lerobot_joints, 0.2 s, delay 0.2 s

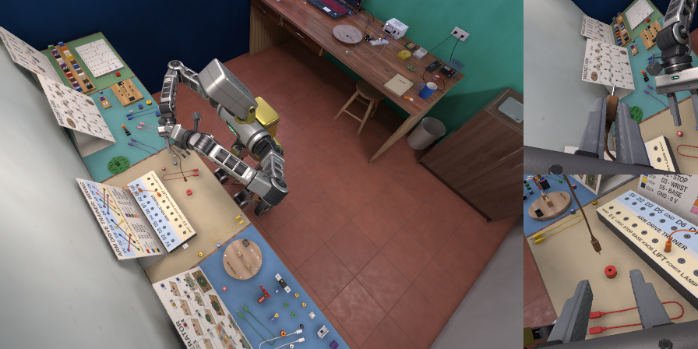R joints 93 78 -88 134 -74 36 -15, 382 -123 207, 36 77 -53, 90 -43 -1, 40. L joints 134 44 -92 105 -39 39 -73, 387 -19 484, 24 -91 -34, -56 16 -81, 11. Torso joints 306. Base. Camera 517 623 1245, -34 -32 -88, -78 62 8
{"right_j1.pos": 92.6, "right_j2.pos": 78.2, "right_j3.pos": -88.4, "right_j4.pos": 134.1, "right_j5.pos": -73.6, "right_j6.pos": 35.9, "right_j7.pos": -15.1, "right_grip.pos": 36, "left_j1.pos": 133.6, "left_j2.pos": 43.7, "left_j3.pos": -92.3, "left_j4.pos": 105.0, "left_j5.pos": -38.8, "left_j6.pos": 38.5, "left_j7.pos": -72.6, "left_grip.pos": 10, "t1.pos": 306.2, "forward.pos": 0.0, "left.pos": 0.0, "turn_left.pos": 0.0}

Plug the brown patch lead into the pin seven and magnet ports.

{"right_j1.pos": 92.4, "right_j2.pos": 57.9, "right_j3.pos": -92.4, "right_j4.pos": 121.4, "right_j5.pos": -73.4, "right_j6.pos": 43.6, "right_j7.pos": -22.5, "right_grip.pos": 36, "left_j1.pos": 133.7, "left_j2.pos": 43.7, "left_j3.pos": -92.4, "left_j4.pos": 105.3, "left_j5.pos": -38.9, "left_j6.pos": 38.3, "left_j7.pos": -72.5, "left_grip.pos": 0, "t1.pos": 307.1, "forward.pos": -0.1, "left.pos": -0.1, "turn_left.pos": 0.0}
